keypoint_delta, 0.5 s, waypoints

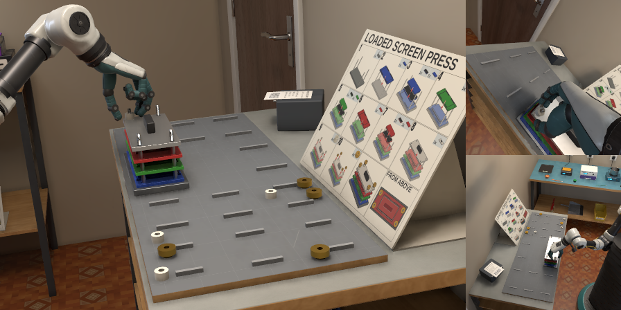R -243 346 1363, 0 100 0, 84 0 55, 33, tips 14 23 124, 24 71 126, 7 71 125, -10 40 64, -21 39 57. Base. Camera 1327, -2 32 95, 100 7 0

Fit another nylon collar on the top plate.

R520462483496501497504501501t500500500i500501500m500500500r500500501l500500502 B500501500
